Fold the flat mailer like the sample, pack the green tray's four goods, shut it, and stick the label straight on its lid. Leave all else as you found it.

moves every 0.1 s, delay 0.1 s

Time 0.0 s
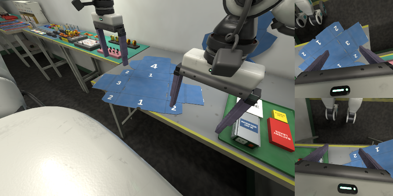C545 R535566303500600500423500564128e588509251 L464559378500600500423500564128e412498324 E540545

hold
R500498500 L500498500
R500494500e500494500 L500494500e500494500
R500488500e500488500 L500488500e500487500
R500483500e500482500 L500482500e500482500
R500478500e500479500 L500478500e500480500
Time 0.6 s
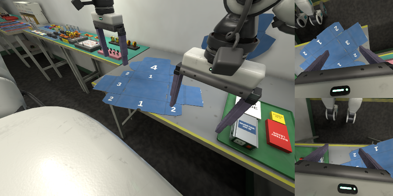C545 R535566303500600500423500564128e588510251 L464558378500600500423500564128e412498324 E540545

R500473500e499476500 L500474500e501477500
R500474500e499477500 L500475500e501477499
R500480500e500480500 L500479500e500479500
R500481500e500480500 L500481500e500480500
R500480500e500480500 L500480500e500480500
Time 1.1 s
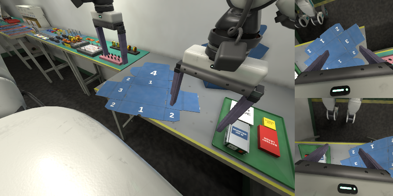C545 R535564303500600500423500564128e588510251 L464557378500600500423500564128e412498323 E540545

R500481500e500480500 L500480500e500480500
R500481500e500480500 L500480500e500480500
R500480500e500480500 L500480500e500480500
R500479500e500480500 L500480500e500480500
R500479500e500480500 L500480500e500480500
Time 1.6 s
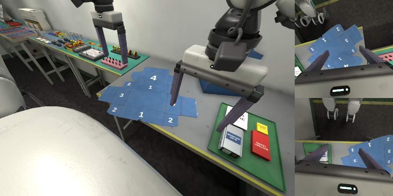C545 R535564303500600500423500564128e588509250 L464557378500600500423500564128e412498323 E540545

R500481500e500480500 L500481500e500480500
R500481500e500480500 L500481500e500480500
R500481500e500480500 L500481500e500480500
R500480500e500480500 L500480500e500480500
R500481500e500481500 L500481500e500481500
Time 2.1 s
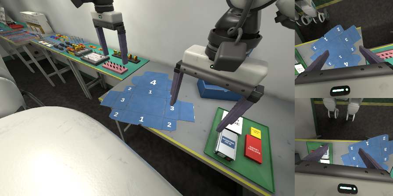C545 R535564303500600500423500564128e588509250 L464557378500600500423500564128e412498323 E540545

R500484500e501483500 L500484500e499483501
R500490500e502486501 L500490500e499486501
R500496500
L500500500
hold
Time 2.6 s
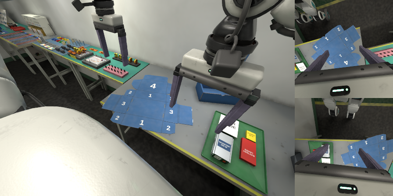C545 R535566303500600500423500564128e588509251 L464559378500600500423500564128e412498324 E540545

hold
hold
B500500501
B500500508
B500500522
L499500500 B500500538
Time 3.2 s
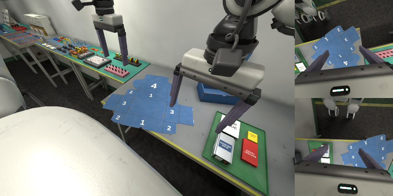C545 R535566303500600500423500564128e588509250 L464559378500600500423500564128e412498324 E540545

L498500500 B500500552
R499500501 L498500500 B500500561
B500500567
R499500500 L499500500 B500500570
B500500568
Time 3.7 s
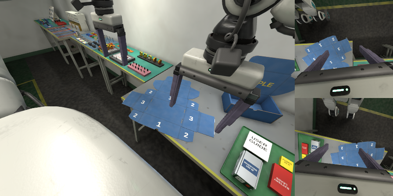C545 R535566303500600500423500564128e588509248 L463559378500600500423500564128e414498326 E540545

B500500562
B500500552
B500500539
L502499500 B500500524
R502500499 B501500510
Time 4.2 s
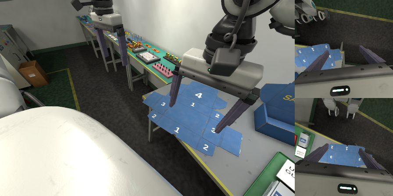C545 R535566303500600500423500564128e588509250 L463559378500600500423500564128e412498324 E540545

L502500500 B510500503
B525500502
L502501502 B541500505
B550500507
B553501509
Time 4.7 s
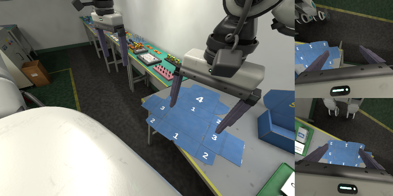C545 R535566303500600500423500564128e586509248 L464558378500600500423500564128e410498322 E540545

B550501508
B541500506
B526500504
hold
hold
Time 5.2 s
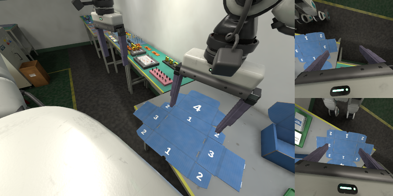C545 R535566303500600500423500564128e587509249 L464559377500600500423500564128e411497323 E540545

hold
hold
hold
hold
hold
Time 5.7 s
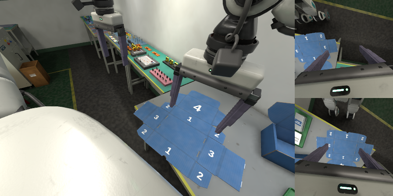C545 R535566303500600500423500564128e588509250 L464559378500600500423500564128e412498323 E540545

E497500
E479501
E449503
E416505
E391506
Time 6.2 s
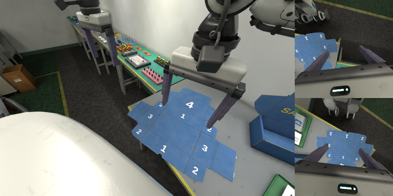C545 R527566307500600500416500554128e585509261 L447558372500600500416500554128e402497312 E533545

E383506
E394505
E422504
hold
hold
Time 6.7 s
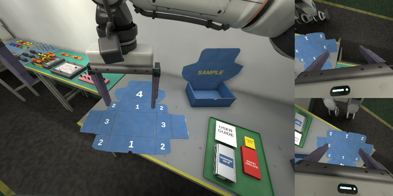C547 R486566310500600500400500503128e560509301 L384558325500600500400500503128e376497250 E502547

hold
hold
hold
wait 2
R499503492492506507460 L500500500500500500460
R498505484484513514460 L500500500500500500460
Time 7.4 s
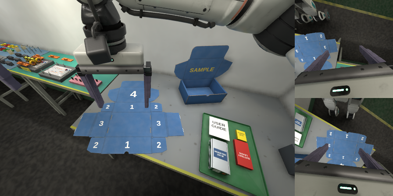C547 R483566309499600499400499500128e557509303 L380558320500600500400500499128e376497245 E500547

R499503480479518518460 L501500501500500500460
R498498479477520520500
R497493480475522519460
R498488482474523517460 L500500499500500500460
R499483486473523516460 L500500499500500500460
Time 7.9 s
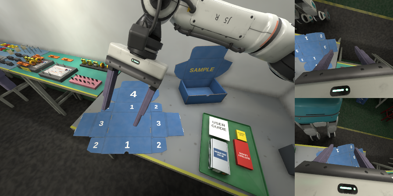C547 R482565298459585467413475542088e578524306 L380558320500600500400500499079e376497245 E500547

R499479491473523516460 L500501499501500499460
R500477496472523515460e538526484 L500508497504498492460
R501475501472523513460 L502516495508497484468
R501474506471523512476 L510521497512497479500
R503474512471523511500 L520522502514499476500
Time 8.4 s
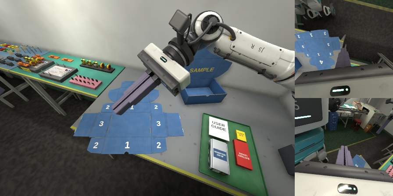C547 R482553295423549459448489585000e600540298 L381563319516598509401516497000e370505240 E500547

R507475519470523511500 L534519510514501475500
R509476524470523511500 L545515517514503475500
R511478529470523511500 L556508522514506475500
R513481533470522510500 L563500524514508476500
R514485535472520509500 L562492523512508480500
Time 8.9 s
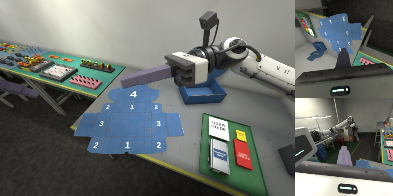C547 R486540308403513481487535593000e615549286 L405571327559575530420558512000e364543235 E500547

R515489535475518508500 L558487521511508483500
R517492537474518509500 L559482519511509484500
R521495543472520510500 L564477518510511485500
R525500548470521510500 L568472515510512487500
R528505550469521510500 L569470511509512489500
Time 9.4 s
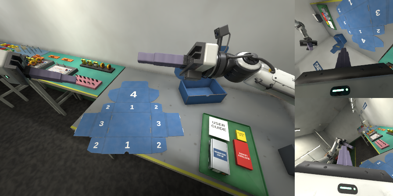C547 R496535329402495516506577563000e623551276 L439561337584546529445574539000e369559248 E500547

R530510551469521511500 L567470507508512491500
R532514551470522511500 L566470503507512493500
R535520551470522512500 L567472500506512496500e529502545
R537525549470522512500 L568476498505512500500
R537530547469521512500 L568486497503511505500
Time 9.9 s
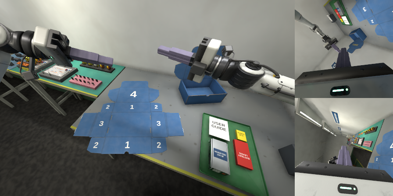C547 R514543357418497557501600507000e627547271 L476545339593533513466573559000e385567273 E500547

R537534544470521512500 L567500497501510510500
R536539540470522512500 L556521504499506516500
R535543536470522512500 L537544514496501523500
R533546532470522512500e492496512 L512560522494496526500
R530549527471523512500e490499514 L488567528493491526500
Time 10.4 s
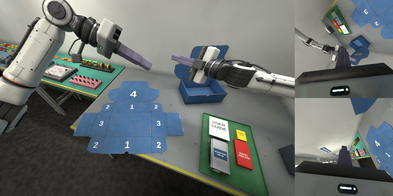C547 R533563379444521581470586458000e626540274 L504555342581559500454563562000e405558295 E500547

R526551521471523512500 L469566529493488525500
R523550516471523511500 L457561527494487522500
R518552510470523511500 L449555525494487520500
R512551504470524510500 L444551522494487519500
R507548498470524509500e475498525 L440546518495487518500
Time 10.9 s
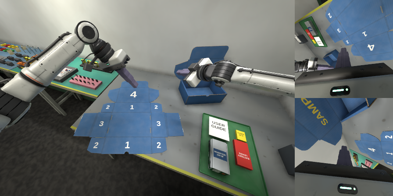C547 R546592389471557577432545442000e619540283 L485588356549587505419543541000e408555298 E500547

R501546491470524508500e472498525 L436542514495487517500e487498494
R494541485470524507500e468502525 L434537511495488516500
R488536478470525506500e464504525 L432533508496488516500
R482531470469525504500e461502524 L432531504496488515500
R476522464469524501500 L434526501496488514500
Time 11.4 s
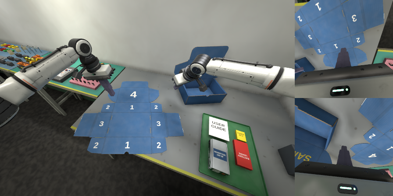C547 R544614381490590543406506466000e603541296 L449609363519598504403518517000e402554295 E500547

R473512460471522499500 L439520499497489512500
R471503459473519498500 L445515497497491511500e490495493
R478500467480514498500 L460512496498493508500
R490499484490507499500 L482505498499497504500
L497502499
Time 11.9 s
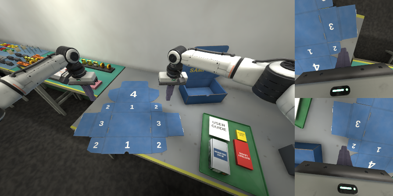C547 R531618362500600501400500499000e581541306 L422618362501600500400501499000e397553291 E500547

hold
hold
R500516501 L500516500
R500533501 L501532500
R500540500 L501539500
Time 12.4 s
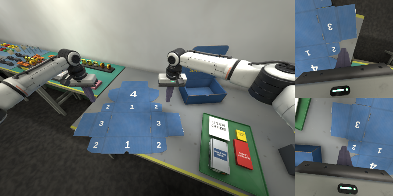C547 R531623362500600500400500500000e580542306 L421623362500600500400500500000e397554291 E500547

R500536501 L500536501
R500527500 L499527500
R500518500 L500518500
R500513500 L500513500
R500511500 L500511500
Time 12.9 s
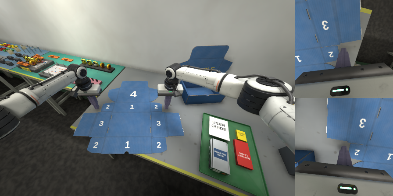C547 R531638362500600500400500500000e576551305 L422638362500600500400500500000e400561290 E500547

R500507501 L500507500
hold
hold
R498501500 L502501500
R496501500 L504501500
R493501500 L507501500
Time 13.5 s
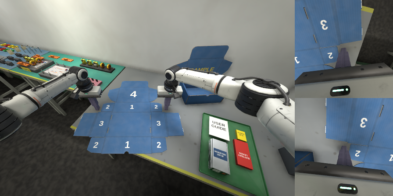C547 R531640362500600500400500500000e575553305 L421640362500600500400500500000e400563290 E500547

R490501499 L510501500
R490501499 L510501500
R491499500e493496502 L510498500
R492488500 L508487500
R491475500 L508475501
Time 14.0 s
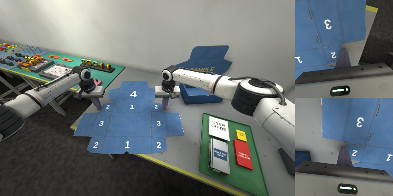C547 R527640362500600500400500500000e573552306 L425640362499600500400499500000e402563291 E500547

R485468500 L514469501
R480470499 L520471500e501487506
R474476499500499502500 L526476500500500497500
R469481499500499504500 L530482500500500495500
R465488499500500508500 L535489501500500492500
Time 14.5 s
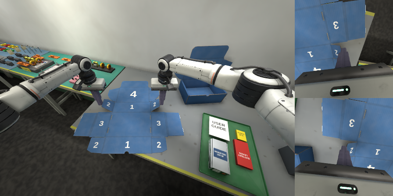C547 R521626362501600500400501500000e570546307 L431626362500600500400500499000e401557293 E500547

R465495501500500511500 L535494501500500490500
R466501500500500512500 L535500500500500488500
R467507500500500512500e494508499 L533507500500500488500
R471516500500500512500 L528516501500500488500
R476522500500500511500 L524521501500500489500
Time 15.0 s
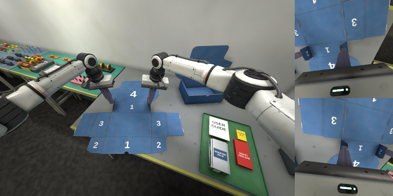C547 R503624362482598500402482500000e565548307 L450624362518598500402518499000e405560294 E500547

R481523500500500508500 L519523500500500492500
R484522501501500506500 L516523500501500494500
R489522501 L510523500
R495521500 L505521500
R498513500 L502513500
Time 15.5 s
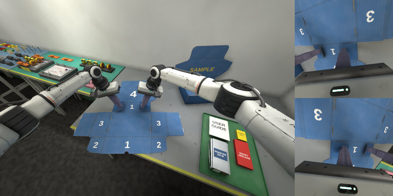C547 R493635362469595500405469500000e561556306 L460635362531595501405531500000e409567293 E500547

R500505500 L500505500
R506487500 L494487500e492491500
R513466500499500500500 L487466500499500500500
R523454500 L477454500
R531458500e535477501 L470458499
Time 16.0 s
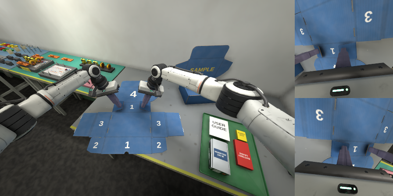C547 R495631362469595500405469500000e565554306 L457631362531595500405531500000e406565292 E500547

R541473503 L459473502
R548488502 L452488502
R550500494499500497500 L449500495500500503500
R549508485499500494500 L451507485500500506500
R546512476500500492500e536496486 L454512475499500508500e472497477
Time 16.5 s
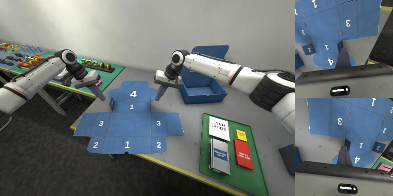C547 R517618362471596500404471500000e585548304 L435618361529596501404529500000e396559288 E500547

R544515470500500490500 L456515470499500510500
R543515468500500489500 L458516467500500511500
R542516467499500489500 L458516467500500511500
R541516468499500490500 L459516468500500510500
R539517470499500491500 L462516470499500509500
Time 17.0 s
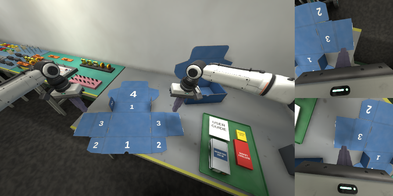C547 R541626346488599501401488500000e604546295 L411626346512599501401512499000e381558273 E500547

R530520477499500492500 L471519477499500507500
R519523485499499495500e507502494 L480523485500500505500
R510524493500499497500 L490524493
R504520498500500499500 L496521497
R500512499 L500512499
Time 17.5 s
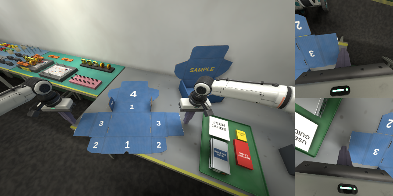C547 R555637336500600500400500499000e611548289 L397637335500600501400500499000e375558264 E500547

L501504501
R499501500 L501501501
hold
hold
R495501501 L504501501
R492501501 L507501501
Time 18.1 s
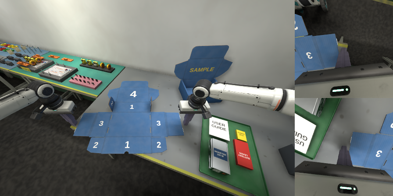C547 R556640336500600500400500500000e611549290 L397640335500600500400500499000e375559264 E500547

R489501501 L510501501500500500500
R489499500 L511499500
R490488500 L510488500
R491475500 L508475500
R485469500 L514469501
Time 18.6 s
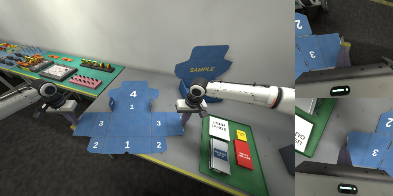C547 R552637335501600500400501500000e608549291 L400636335499600500400499499000e376559264 E500547

R481470500 L519471501e500490506
R476474500 L524475501
R472478500 L528479501
R468483500 L532484501
R467490500e480495513 L533490501
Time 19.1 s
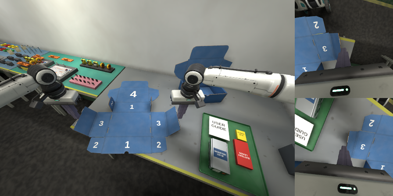C547 R542622336501600500400501500000e605543295 L410622335498600500400499499000e376555268 E500547

R466496500 L535496501
R466502500 L534502501
R468508500 L532508501
R470513500 L530513501
R473519500 L528517500
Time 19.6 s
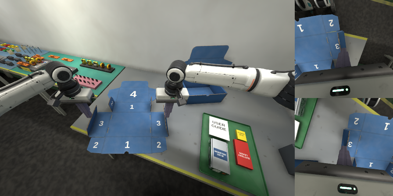C547 R525620336500600500400500500000e593543302 L427621335500600500400500499000e381557275 E500547

R478523501 L524521500
R484528501 L519526500
R491526501e487511502 L512523501
R504499500e500495501 L500495500
R513465500 L487464500
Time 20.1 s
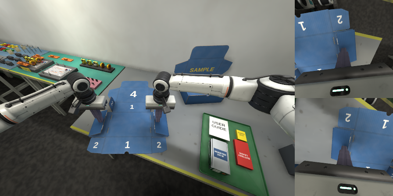C547 R515631335500600500400500500000e582549304 L437631335500600500400500499000e387564278 E500547

R528455500 L472455500
R540464500 L460465500
R549483501 L451483500
R550501501 L450501500e482488479
R533526500 L467525500
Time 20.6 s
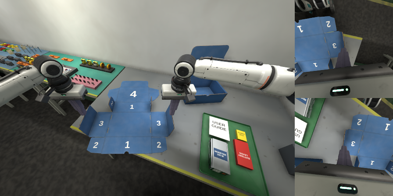C547 R535615336499600500400499499000e598540299 L418615335500600501400500499000e379555272 E500547

R512544500e502516497 L487543501
R497546500 L502546500
R490537501 L510538500
R486529499 L515529500
R485522499 L516522500
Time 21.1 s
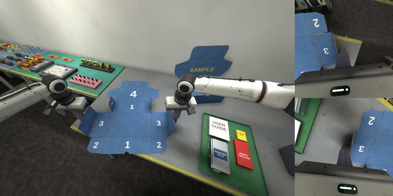C547 R538635336500600500400500500000e600548297 L415635335500600500400500499000e378559269 E500547

R487512500 L513513500
R491504500 L509505500
R493500501 L507501500
R493498501 L507498500
R494489500 L506489500
